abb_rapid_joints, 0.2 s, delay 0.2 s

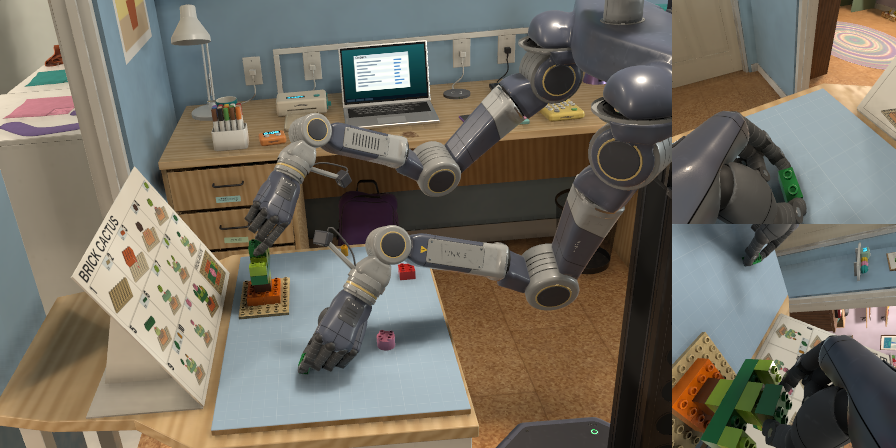R joints -2 55 -18 61 42 -70 -83, 682 -4 966, 61 -1 -79, 0 100 -1, 15, tips 16 26 124, 17 66 125, 6 45 63, -10 43 57, -22 41 51. L joints -42 28 43 87 -50 -67 89, 601 225 862, 57 -11 -81, -20 -98 0, 16, tips 15 -23 124, 15 -65 125, 6 -44 72, -10 -40 64, -21 -39 58. Torso joints 570. Base. Camera 518 1197 1606, 1 -89 -45, -100 3 -8
T_ROB_R: MoveAbsJ [-2.0,55.3,-17.9,60.7,41.7,-70.2,-83.5], vmax, fine, tool0;
T_ROB_R: g_MoveTo 14.5;
T_ROB_R: Set_thumb [15.7,25.8,123.9];
T_ROB_R: Set_index [16.5,65.8,125.2];
T_ROB_R: Set_middle [6.0,44.8,63.3];
T_ROB_R: Set_ring [-9.9,42.8,56.6];
T_ROB_R: Set_little [-21.8,41.4,51.2];
T_ROB_L: MoveAbsJ [-42.1,27.6,43.3,86.9,-49.6,-66.5,89.1], vmax, fine, tool0;
T_ROB_L: g_MoveTo 16.3;
T_ROB_L: Set_thumb [14.9,-23.2,124.4];
T_ROB_L: Set_index [15.3,-65.4,124.9];
T_ROB_L: Set_middle [6.2,-43.6,72.0];
T_ROB_L: Set_ring [-9.8,-40.1,63.9];
T_ROB_L: Set_little [-21.3,-39.2,57.5];
Set_torso [570.3];
Set_base [0.0,0.0,0.0];

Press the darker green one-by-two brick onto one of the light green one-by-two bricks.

T_ROB_R: MoveAbsJ [-1.9,54.4,-17.9,60.6,41.9,-69.5,-84.0], vmax, fine, tool0;
T_ROB_R: g_MoveTo 0.5;
T_ROB_R: Set_thumb [18.7,57.7,111.2];
T_ROB_R: Set_index [20.9,33.9,111.3];
T_ROB_R: Set_middle [6.0,44.8,62.3];
T_ROB_R: Set_ring [-9.9,42.8,55.6];
T_ROB_R: Set_little [-21.1,40.6,51.3];
T_ROB_L: MoveAbsJ [-42.0,27.7,43.3,86.6,-49.7,-66.5,89.1], vmax, fine, tool0;
T_ROB_L: g_MoveTo 1.3;
T_ROB_L: Set_thumb [16.1,-34.3,122.0];
T_ROB_L: Set_index [17.2,-55.4,122.2];
T_ROB_L: Set_middle [6.2,-43.6,67.3];
T_ROB_L: Set_ring [-9.7,-40.1,59.7];
T_ROB_L: Set_little [-20.0,-39.7,54.8];
Set_base [0.1,0.0,0.0];
